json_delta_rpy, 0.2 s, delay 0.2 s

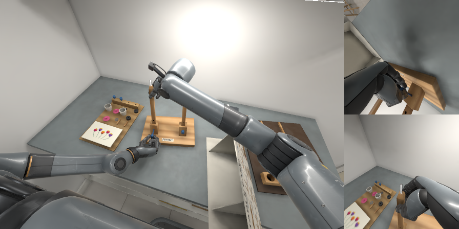R 567 256 258, -27 53 -80, 96 23 -17, 11, tips 16 35 123, 25 62 126, 6 62 124, -13 54 121. L 458 234 71, 97 18 -17, -8 87 48, 5, tips 17 -35 123, 24 -54 125, 6 -57 124, -14 -43 56. Base. Head 17 49. Camera 123 23 685, 63 20 -75, 30 -95 0

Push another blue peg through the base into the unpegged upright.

{"right": {"position": {"x": 0.5, "y": 0.0, "z": -0.1}, "grip": 0.00}, "left": {"position": {"x": 3.0, "y": 0.5, "z": 0.1}, "grip": 0.00}}
